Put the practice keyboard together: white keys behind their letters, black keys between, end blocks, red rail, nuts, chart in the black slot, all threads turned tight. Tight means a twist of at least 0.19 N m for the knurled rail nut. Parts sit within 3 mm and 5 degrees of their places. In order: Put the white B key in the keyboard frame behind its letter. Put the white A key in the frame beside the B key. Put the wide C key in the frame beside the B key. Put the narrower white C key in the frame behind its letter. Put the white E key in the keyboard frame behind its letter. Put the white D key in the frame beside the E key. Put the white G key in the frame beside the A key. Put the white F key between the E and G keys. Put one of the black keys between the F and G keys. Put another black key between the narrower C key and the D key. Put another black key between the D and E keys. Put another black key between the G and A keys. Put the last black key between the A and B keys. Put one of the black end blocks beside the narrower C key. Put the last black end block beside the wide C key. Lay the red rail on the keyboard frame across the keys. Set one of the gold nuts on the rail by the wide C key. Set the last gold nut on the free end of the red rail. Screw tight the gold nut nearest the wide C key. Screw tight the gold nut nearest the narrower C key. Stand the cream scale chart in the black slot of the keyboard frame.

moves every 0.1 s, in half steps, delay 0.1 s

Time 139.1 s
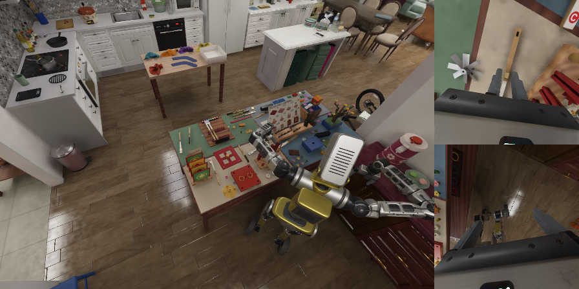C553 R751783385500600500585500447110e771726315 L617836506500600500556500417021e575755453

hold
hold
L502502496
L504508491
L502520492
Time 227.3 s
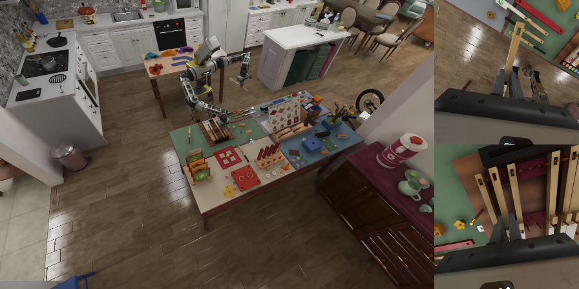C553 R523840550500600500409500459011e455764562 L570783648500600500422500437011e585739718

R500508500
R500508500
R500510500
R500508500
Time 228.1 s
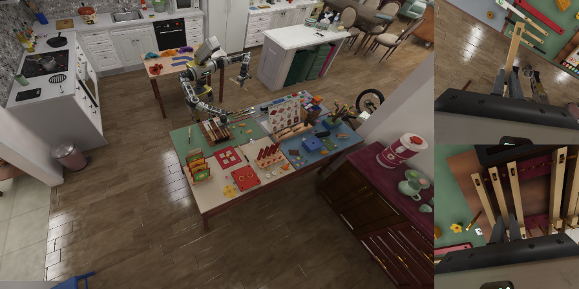C553 R523843550500600500409500459021e455766562 L570783648500600500422500437011e585739718

hold
hold
hold
hold
R500486500
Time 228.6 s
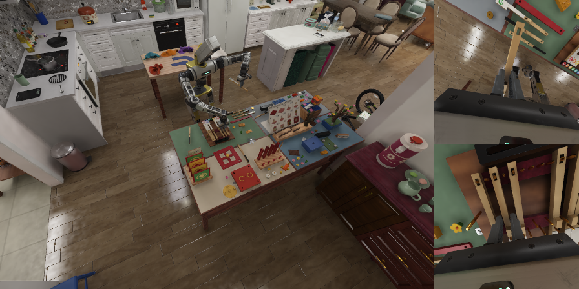C553 R523843550500600500409500459017e455766562 L570783648500600500422500437011e585739718

R500468500
R498442501e488464488
R493424500500494500500
R476422498500478500500
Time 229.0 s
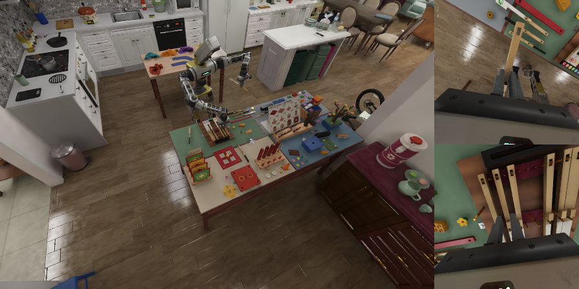C553 R522832550500600500410500457017e452759560 L570783648500600500422500437011e585739718

R457436495501460502504
R439460492501442502500
R429480494501432502500
R423494493500428500500e427488488
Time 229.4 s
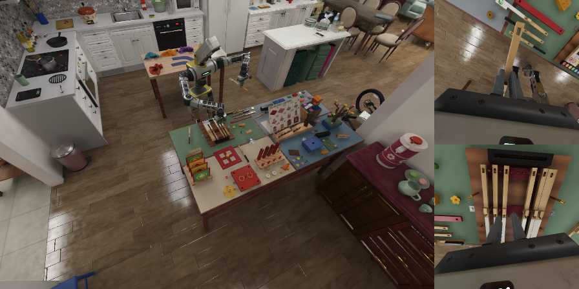C553 R510822549500600500434500425021e439754556 L570783648500600500422500437011e585739718

R425500491500426500500e428488492
R425502491500426500500e428494497
R423502493501428502500e430494500
R425500491501428502500
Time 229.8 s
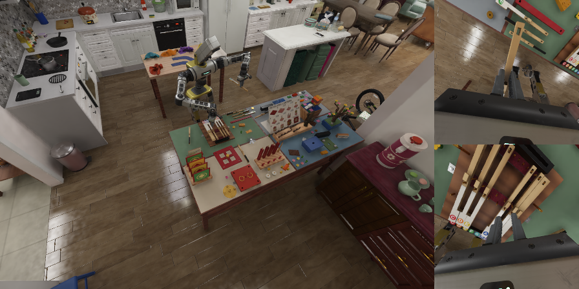C553 R493822547500600500483500401021e423752555 L570783648500600500422500437011e585739718

R425500491501426502500
R425500491500426500500
R423500493500426500500
R423500493501426502500
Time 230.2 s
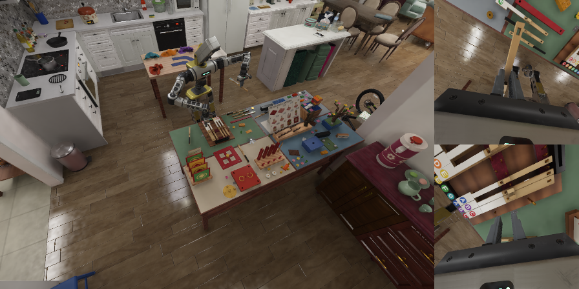C553 R476822545500600500538500408021e407751558 L570783648500600500422500437011e585739718

R425502491501426502500
R424502490500426500500e438492525
R422500491500426500500
R425500491500426500500
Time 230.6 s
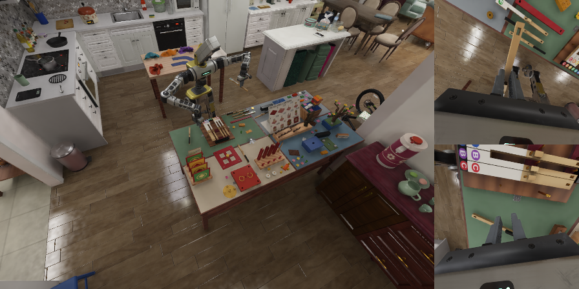C553 R459822543500600500581500442021e392750564 L570783648500600500422500437011e585739718

R425504491501428502500
R426512493498428501500
R430524493498432501500
R446544495501448502500
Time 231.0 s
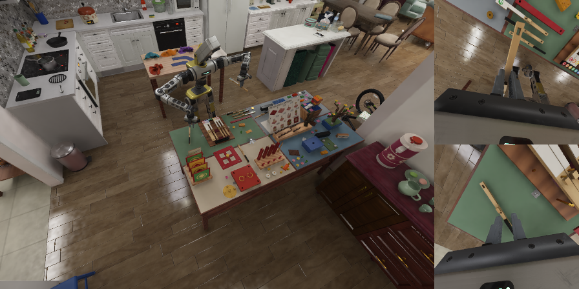C553 R443825541500600499600500491021e380751571 L570783648500600500422500437011e585739718

R466556495500466500500
R484552496500482500500
R495536499
R500518500
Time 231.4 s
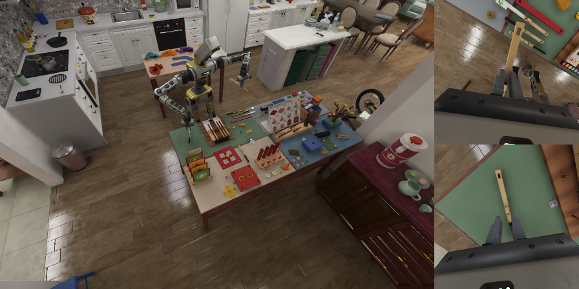C553 R438835540500600500600500508021e380752572 L570783648500600500422500437011e585739718

hold
hold
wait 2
R501506502
R502514503
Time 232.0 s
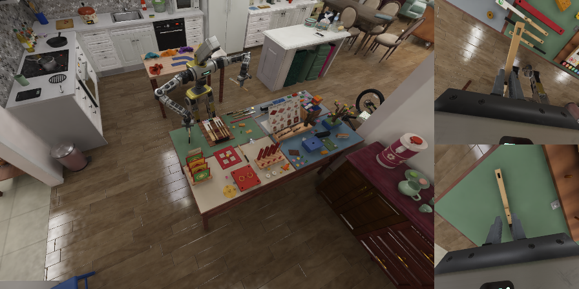C553 R439836540500600500600500508021e380753571 L570783648500600500422500437011e585739718

R502524503500502500500
R501532502
R500534500
R498532501
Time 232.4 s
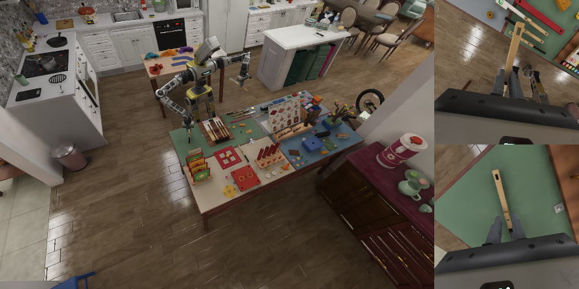C553 R439843541500600500600500507021e382754570 L570783648500600500422500437011e585739718

R500526500
R500518500
R500508500
R500502500
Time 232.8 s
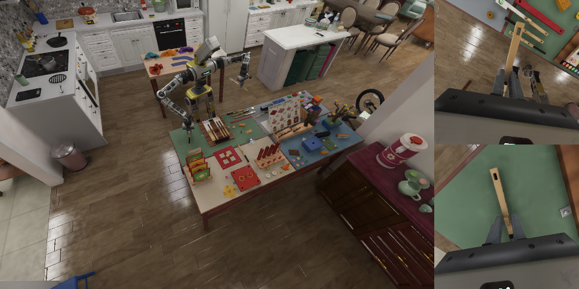C553 R439847541500600500600500507021e383755569 L570783648500600500422500437011e585739718

hold
R500500500500500500479
hold
hold
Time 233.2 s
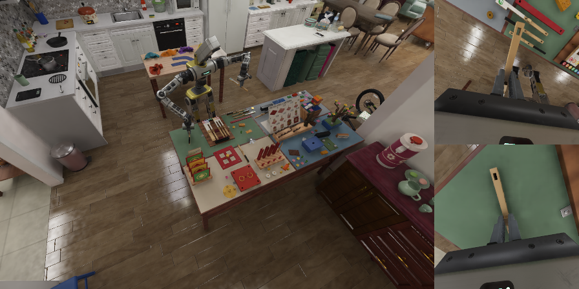C553 R439847541500600500600500507008e383755569 L570783648500600500422500437011e585739718

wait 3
R500488500
R500470500
R500444500500502500500
R504422502500506500500
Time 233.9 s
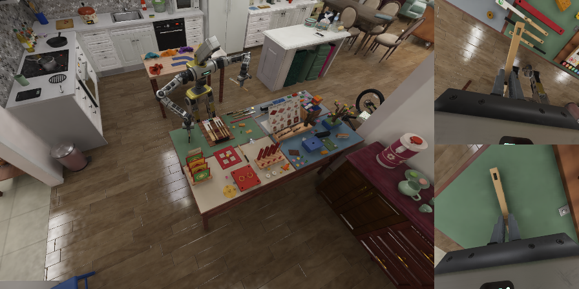C553 R439842541500600500600500507008e381754571 L570783648500600500422500437011e585739718

R510408508500526500500
R515404514500546500500
R521418520500560500500
R524434521502566499500
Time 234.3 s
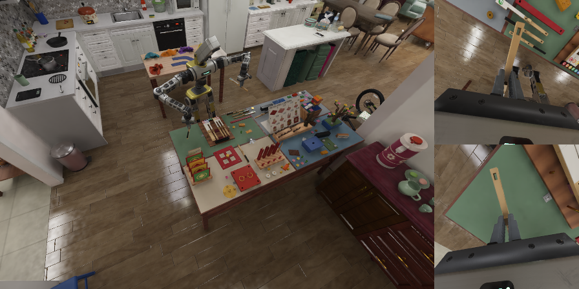C553 R441822543500600499598500482008e378751573 L570783648500600500422500437011e585739718

R523450519502562499500
R519462516501554502500
R513476511501540502500e508490493 Le499500498
R509486507500524500500
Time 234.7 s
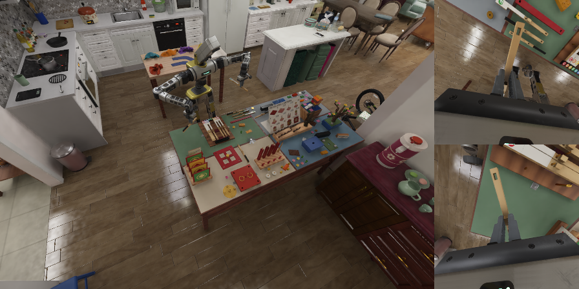C553 R446812547499600500581500442008e379749572 L570783648500600500422500437011e585739718

hold
R501500502500502500500
R500500500
hold
hold
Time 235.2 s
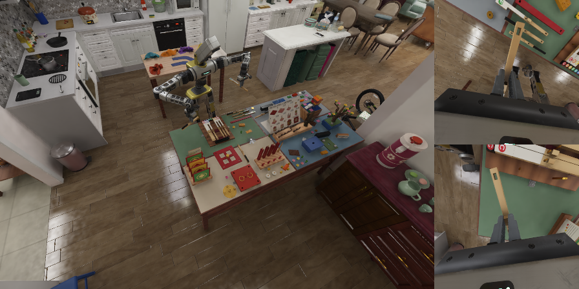C553 R447811548500600500577500436008e379749572 L570783648500600500422500437011e585739718

B500500497
B501500487
B503500472
B505500457
R497500499 L498500497 B506500445
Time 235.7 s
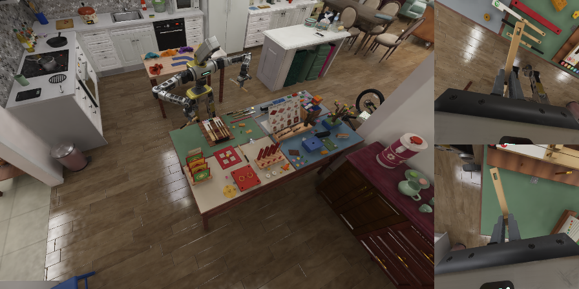C553 R440811548499600499573500432008e372749578 L569783641500600500419500442011e589739707

B506500437
B507499431
B507499429
B507499429
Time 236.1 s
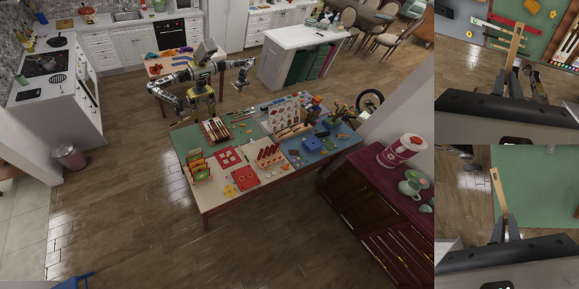C553 R417811553499600500558500419008e356749596 L561783618500600500409500459011e595739678

R500500500500502500500 B507500433
B506500440
B505500450
B504500462
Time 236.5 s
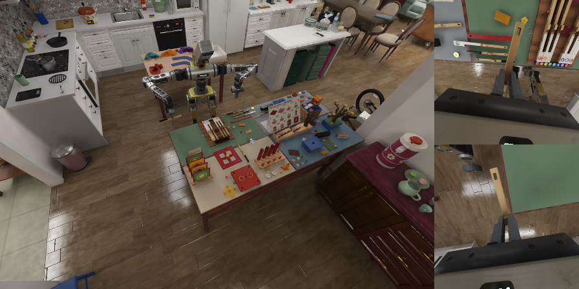C553 R395811562500600500540500409008e345749615 L550783597500600500402500478011e595739651

B502500476
R502500499 L503500501 B501500490
R502500499500498500500
R502500499
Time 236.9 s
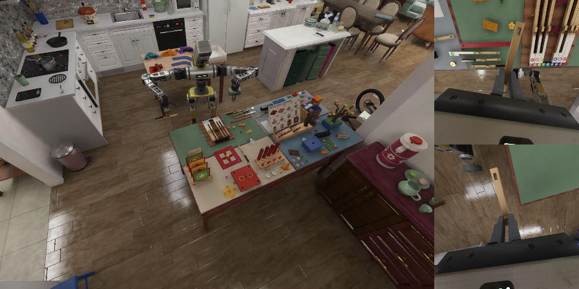C553 R389811565500600500535500406008e343749620 L546783591500600500401500484011e594739645

hold
hold
R503496501500506500500 L493506492500498500500
R507492500500516500500 L483516480
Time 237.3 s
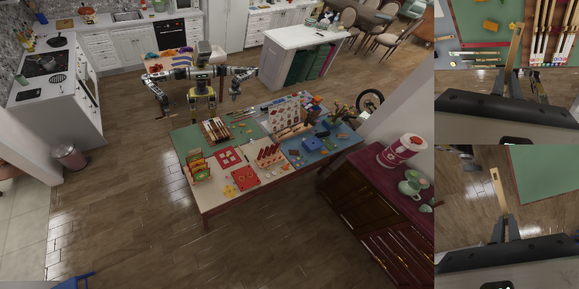C553 R390811565500600500535500406008e343749620 L546783591500600500401500484011e594739644

R515484502500530500500 L470528462500494500500
R519476505500544500500 L458540446500492500500
R525470506500556500500 L446550434500490500500
R529466506500562500500 L441554428498490501500
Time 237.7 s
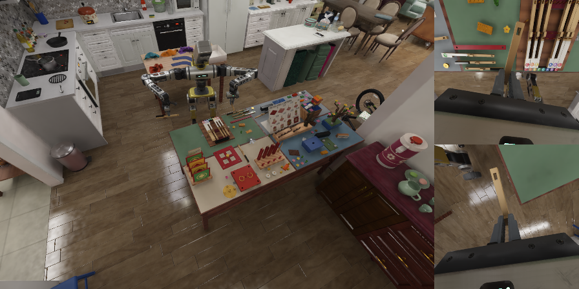C553 R393807566499600500509500400008e344748618 L538791582500600501402500479011e588739630

R531464505500566500500 L440554427498490501500
R532464506501568497500 L441554428498488501500
R532464506499568498500 L440556427497488499500e439516425
R530464508500568500500 L440556427497490499500e435516431
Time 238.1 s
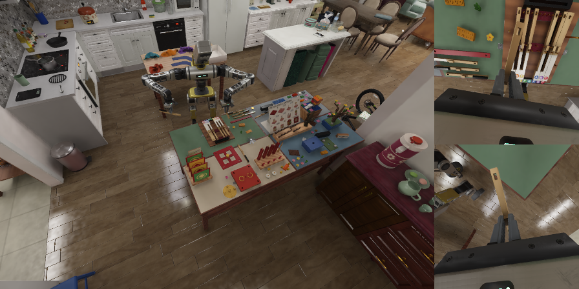C553 R400799567500600500460500408008e345746614 L525803566500600501404500470011e577743613

R531464505500568500500 L441554426498490501500
R531464505502568499500e511480479 L443556429498488501500
R532464506502568499500 L447560436498490501500
R530464508500566500500 L456564447498492501500
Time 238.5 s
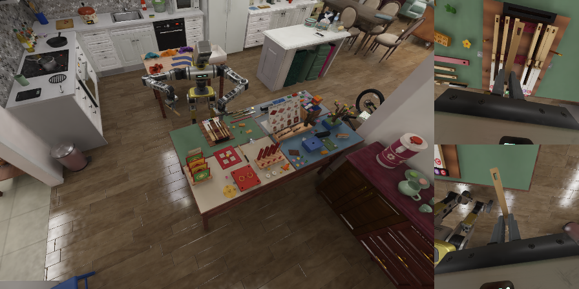C553 R407791568500600500420500440008e348743609 L512816551500600500407500463011e561749600

R526468505500558500500 L473568463
R522474505500550500500 L484568477497498499500
R516482504499536498500 L494554490
R510488501499522498500 L498536497500498500500
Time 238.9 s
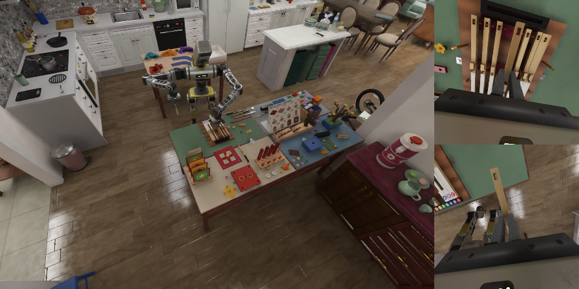C553 R412784570499600500403499477008e351741605 L506830544500600500408500460011e553758596

R503494501500510500500 L502516499
hold
R500500500
hold
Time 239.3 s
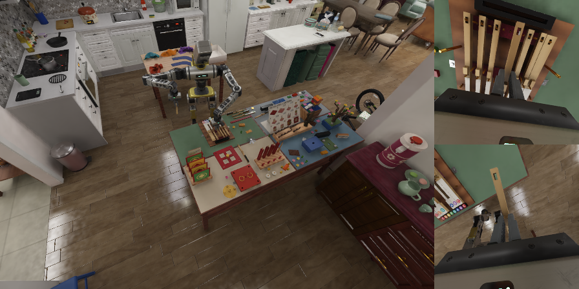C553 R413783570500600500401500484008e351740605 L507834543500600500409500459011e552759596

hold
L500500500
L497502499
L496506500
L496508500
L497508499
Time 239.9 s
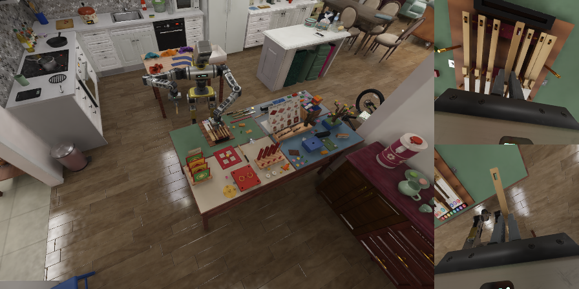C553 R413783570500600500401500484008e351740605 L506834543500600500409500459011e552760596

L500510500
L500510500
L500510500
L498510501e496498498
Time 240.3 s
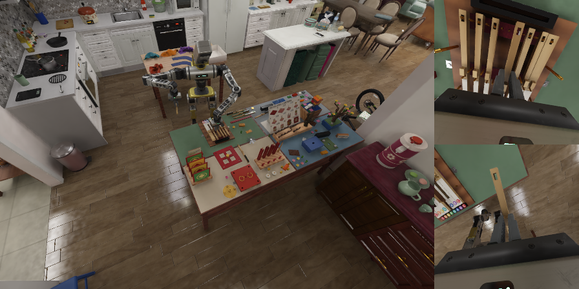C553 R413783570500600500401500484008e351740605 L506836543500600500409500459011e551761596

L500510500
L500510500
L500510500
L500510500
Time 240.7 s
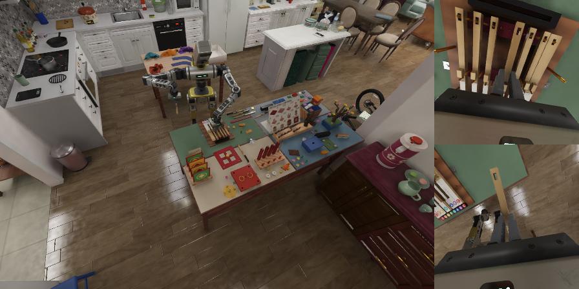C553 R413783570500600500401500484008e351740605 L506839543500600500409500459011e551761596

L500510500
L500510500
L500510500
L500510500
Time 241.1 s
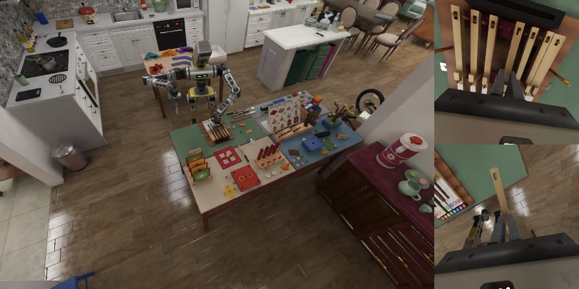C553 R413783570500600500401500484008e351740605 L506841543500600500409500459011e550763596

L500510500
L500508500
hold
L501502502500500500510
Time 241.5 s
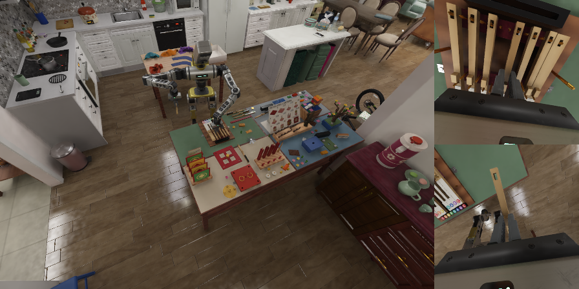C553 R413783570500600500401500484008e351740605 L506843543500600500409500459011e550763596

L501502502500500500505
L500500500
hold
hold
